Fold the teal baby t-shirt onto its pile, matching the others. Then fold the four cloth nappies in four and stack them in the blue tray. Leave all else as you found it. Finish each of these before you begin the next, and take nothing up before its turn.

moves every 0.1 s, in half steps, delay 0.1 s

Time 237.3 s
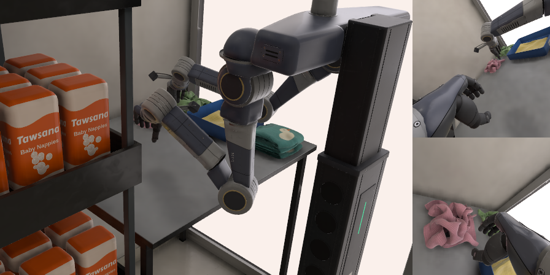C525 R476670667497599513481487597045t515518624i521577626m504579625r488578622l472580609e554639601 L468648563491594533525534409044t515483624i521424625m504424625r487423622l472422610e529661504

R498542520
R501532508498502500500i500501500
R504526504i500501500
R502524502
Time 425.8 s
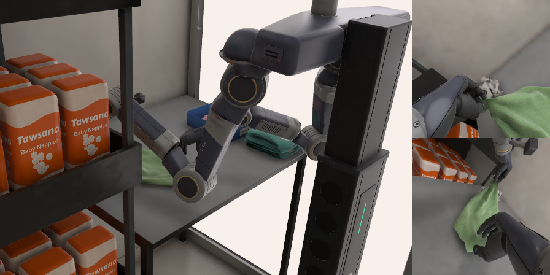C525 R495676565486599503403486522025t514527625i521567625m504567625r487567622l473569609e596660581 L420656574480595524563531428000t515456622i521442625m504444624r487447622l472445609e501656507

R510480501502502504500
R516462502501504506500
R518458506501504508500
R517460508503502508500 L504492502
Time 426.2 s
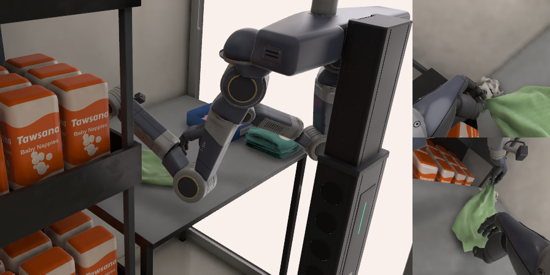C525 R496671566483598504404482523031t514524625i521570625m504570625r487570622l473572609e597661581 L420656574480595524563531428000t515456622i521442625m504444624r487447622l472445609e501656507

R519464512503502508500 L505472507504500502500
R519468512501502506500 L509452509506500505500
R519474516501502506500 L511446511505500507500
R518476518501504506500 L511446513505500507500e480492502
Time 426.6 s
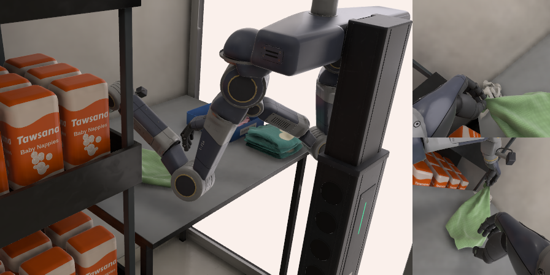C525 R500664568478597506406477524031t514524625i521570625m504570625r487570622l473572609e600661580 L421649575478594526562534429000t515456622i521442625m504444624r487447622l472445609e500656508

R520480522501504506500 L513448515506500505500
R522482526502502504500 L513448515506500505500
R523482532502502504500 L515450516506500505500
R523484536502504504500 L514450517506500505500
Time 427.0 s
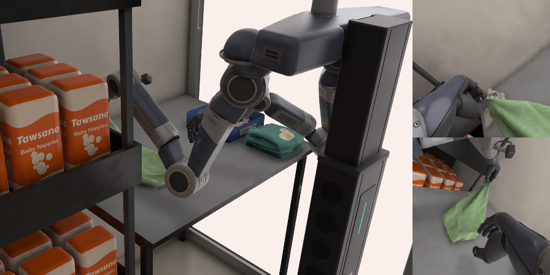C525 R504660574474596507407473526031t514524625i521570625m504570625r487570622l473572609e604661579 L423638579474592530560540431000t515456622i521442625m504444624r487447622l472445609e496654509

R522486538 L516452518506500505500
R522484540502502504500 L516452518506500505500
R522486542502502504500 L516454518506500505500
R522488544502504504500 L518454520506500505500
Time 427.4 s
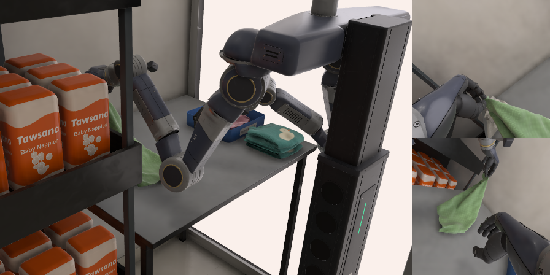C525 R508656583471595509409470528031t514524625i521570625m504570625r487570622l473572609e610660577 L426628583471590534559544433000t515455622i521442625m504444624r487447622l472445609e492652511

R520488544 L520456522506500505500
R520490544502502502500 L522454522506500505500
R520490544502502504500 L524456524504500504500
R518492542502502504500 L522456524504500504500
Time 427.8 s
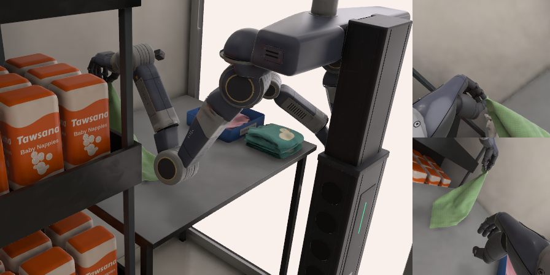C525 R512654593469595510410468529031t514524625i521570625m504570625r487570622l473572609e614660574 L430618588468587537558549435000t515455622i521442625m504444624r487447622l472445609e488649515

R516492540502504504500 L524458524506500505500
R512492539 L526460525506500505500
R512494541502502502500 L527458529506500505500
R510494543502502504500 L527460529506500505500
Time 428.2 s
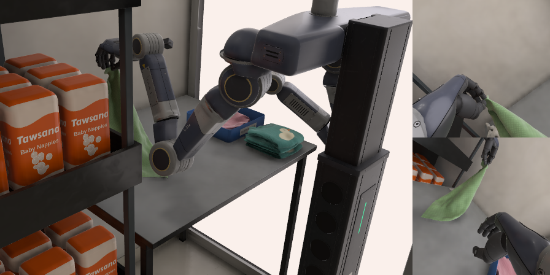C525 R514652602467594511411465531031t514524625i521570625m504570625r487570622l473572609e615659571 L434609594465585540556553436000t515455622i521442625m504444624r487447622l472445609e485646519

R508494543502502504500 L529460529506500505500
R506494543502502504500 L529460531506500505500
R504494543502502504500 L531462531504500504500
R504496545502502504500 L531464531504500504500
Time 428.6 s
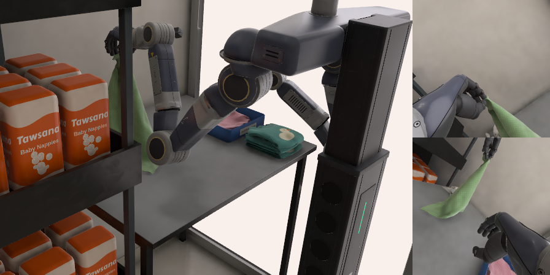C525 R515651612464593513413462532031t514524625i521570625m504570625r487570622l473572609e613659570 L440600601462582543554557439000t515455622i521442625m504444624r487447622l472445609e482642525

R503496547502502504500 L533464533506500505500e487476527
R502496538502502502500 L529470529e490478523
R502498520 L517482516
hold
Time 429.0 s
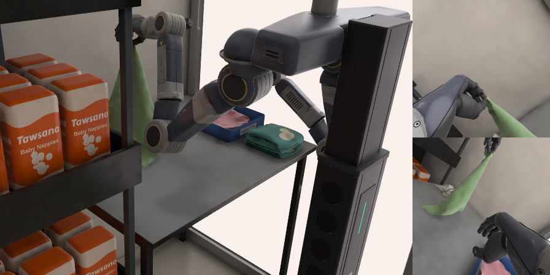C525 R515651621463592514414460532031t514524625i521570625m504570625r487570622l473572609e609660572 L446594608460580545553560440000t515455622i521442625m504444624r487447622l472445609e480637531

hold
hold
hold
hold
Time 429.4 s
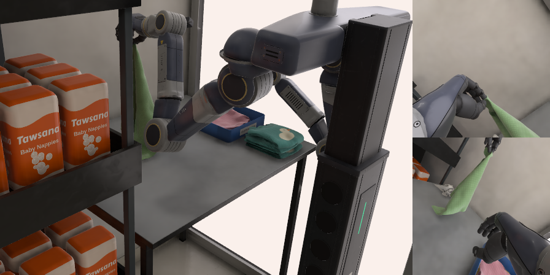C525 R515651621463592514414460532031t514524625i521570625m504570625r487570622l473572609e609660572 L446593608460580545553560440000t515455622i521442625m504444624r487447622l472445609e480637532

L502500498
hold
hold
hold
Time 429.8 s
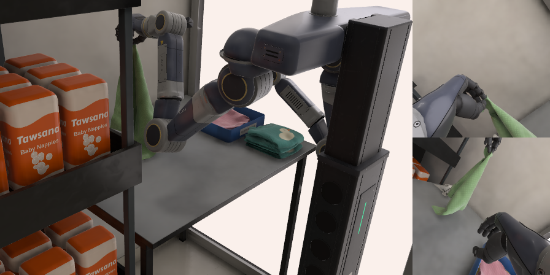C525 R515651621463592514414460532031t514524625i521570625m504570625r487570622l473572609e609660572 L446594608460580545553560440000t515455622i521442625m504444624r487447622l472445609e480637532

R500498502 L502498498500502500500
R501496512500496502500 L508498503500512500500
R502496524500494502500 L515496510502522500500
R501494530500492500500 L517494512502526500500
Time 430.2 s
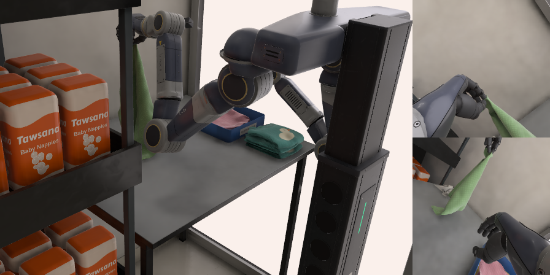C525 R515650623462591514414460531031t514524625i521570625m504570625r487570622l473572609e608660572 L447594609463580547549560437000t515455622i521442625m504444624r487447622l472445609e479637531

R501494530500492500500 L517492510500526500500
R499494530500492500500 L517492512500526500500
R499496530502492500500 L517494512500528500500
R499496530502492500500 L517494510500528500500
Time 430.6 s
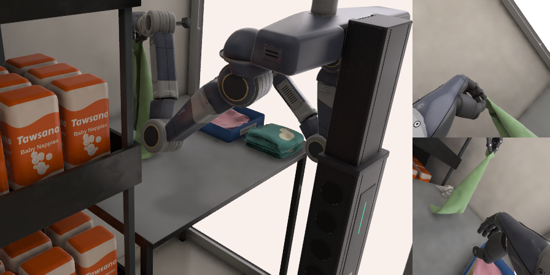C525 R515649630461592511412460526031t514524625i521570625m504570625r487570622l473572609e602661576 L451592612474580554536560429000t515455622i521442625m504444624r487447622l472445609e478636530

R497496530500492500500 L517494510502526500500
R495496530500492500500 L517494512502526500500
R495496528500492500500 L517494514500526500500
R493496527500492500500 L517494512500526500500
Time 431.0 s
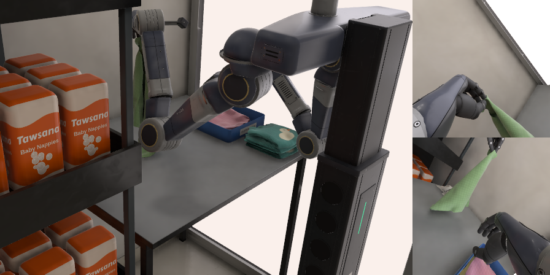C525 R513649636461591509411460520031t514524625i521570625m504570625r487570622l473572609e596660582 L455591615485580558520560423000t515455622i521442625m504444624r487447622l472445609e476635530

R493498527500492500500 L517494512500526500500
R493498527500492500500 L517494512500526500500
R491498527500492500500 L517494512500528500500
R491496527500492500500 L519494512500528500500
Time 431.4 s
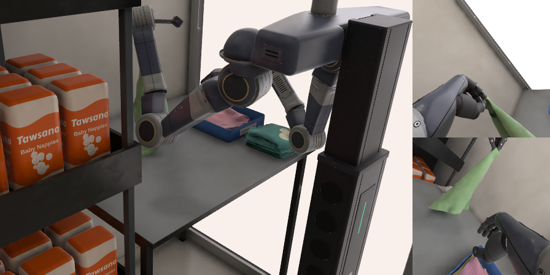C525 R511649642460592506410460514031t514524625i521570625m504570625r487570622l473572609e591659588 L458590618497580560504560420000t515455622i521442625m504444624r487447622l472445609e474632531

R491496527500492500500 L519494514500526500500
R489498527500492500500 L517492514502526500500
R487498525500492502500 L517494512502526500500
R487498525500492502500 L517494512500526500500
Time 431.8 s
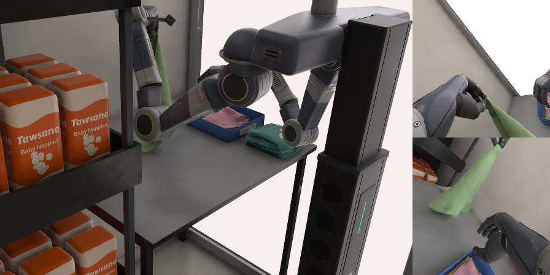C525 R509648649460592503409460508031t514524625i521570625m504570625r487570622l473572609e586657594 L462589621509580560488561421000t516455622i521442625m504444624r487447622l472445609e473629533

R487498525502492500500 L517494512500524500500
R492498515 L511496507500516500500
hold
hold
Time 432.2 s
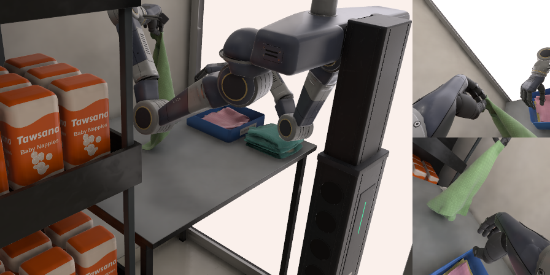C525 R506648653460591502409460504031t514524625i521570625m504570625r487570622l473572609e582655599 L465589624517580558477560424000t516455622i521442625m504444624r487447622l472445609e472625536

hold
hold
hold
hold
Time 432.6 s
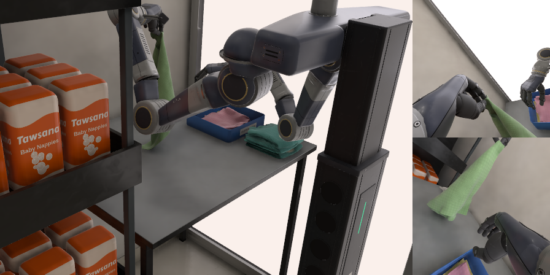C525 R506648653460591502409459504031t514524625i521570625m504570625r487570622l473572609e583655599 L465589624517580558477560424000t516455622i521442625m504444624r487447622l472445609e472625536

L499526494496500500500
L495554487494500501500
L494562483494500503500
L490558481492500503500
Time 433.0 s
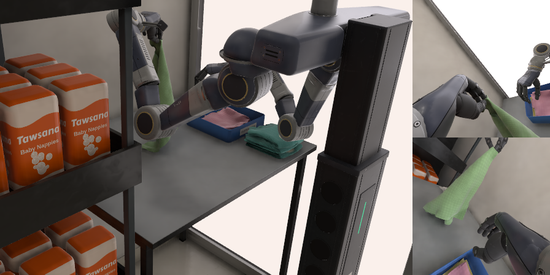C525 R506648653460591502409460504031t514524625i521570625m504570625r487570622l473572609e583655599 L464596622517582555476558422000t516455622i521442625m504444624r487447622l472445609e473628534

L488554481492500503500
L486552479492500503500
L482548474492498501500
L477542470494496501500
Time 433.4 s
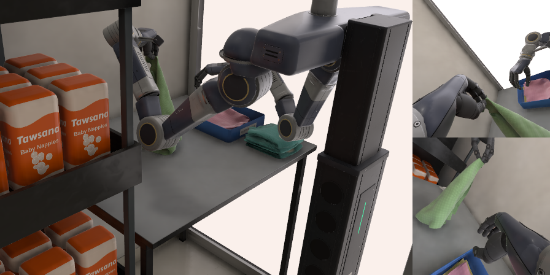C525 R506648653460591502409460504031t514524625i521570625m504570625r487570622l473572609e583655599 L461609618515585550475552419000t516455622i521442625m504444624r487447622l472445609e475634530

L473538467494494503500
L469536463492494503500
L468534461494492501500
L466534460494490501500e503514470
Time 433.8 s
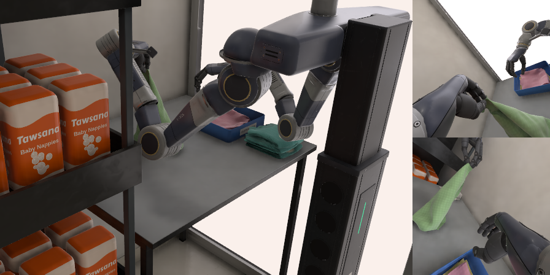C525 R506648653460591502409460504031t514524625i521570625m504570625r487570622l473572609e583655599 L454617610512588546478548415000t516455622i521442625m504444624r487447622l472445609e477637525

L468534463494490501500e503512470
R500500498500502500500 L471536465494490501500
R493504493498508498500 L473536465492488501500
R485508488499514494500 L475536467492486501500
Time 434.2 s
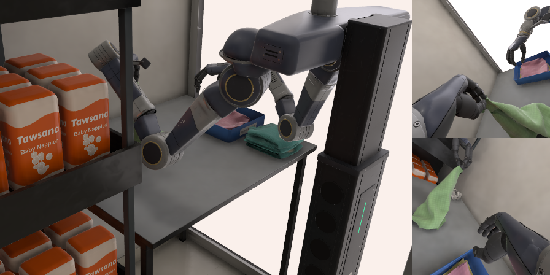C525 R506648653460592503409460506031t514524625i521570625m504570625r487570622l473572609e583655599 L447626602507590543485544411000t516455622i521442625m504444624r487447622l472445609e478641518

R481510486499518492500 L475534469494486501500
R481510488499518492500 L477534470494486501500
R481510488501518494500 L477534470494484501500
R481510486499518494500 L477534472494482501500
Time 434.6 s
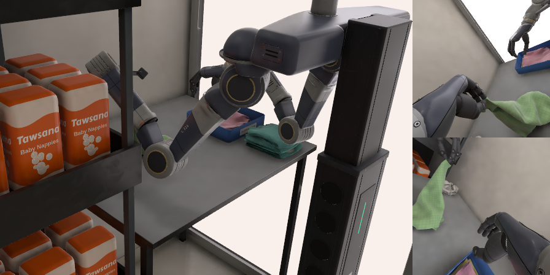C525 R502651650466594507408465518031t514524625i521570625m504570625r487570622l473572609e583656596 L441634595502592539495539408000t515455622i521442625m504444624r487447622l472445609e481644514

R481512486499516494500 L477534472494480499500
R479512488499516494500 L479534472494480499500
R479514486499516492500 L478534474494482501500
R481512486499516494500 L478536474494482501500
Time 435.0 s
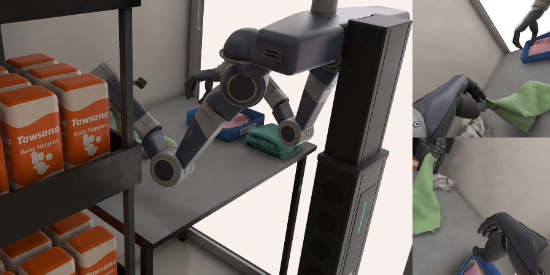C525 R497654648472596509409470530031t514524625i521570625m504570625r487570622l473572609e582656594 L436642589497594535509535407000t515455622i521442625m504444624r487447622l472445609e486648511

R481512488498514496500 L480536474494480499500
R481514486499514494500 L482534474496480500500
R479514486499514494500 L482534474496480500500
R479514486496514496500 L482534474494478499500
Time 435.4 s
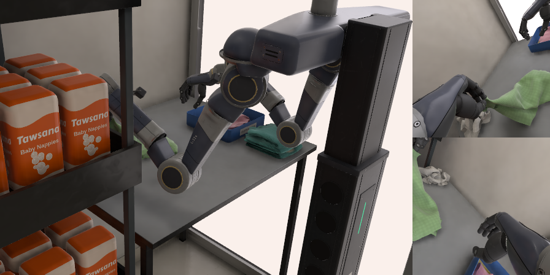C525 R493657645478597511412475541031t514524625i521570625m504570625r487570622l473572609e580656592 L431650583493595531522532408000t515455622i521442625m504444624r487447622l472445609e491651509

R481516486496514496500 L482534476494478499500
R483514486498514496500 L484532478496478500500
R491508491 L491518487498486500500
hold
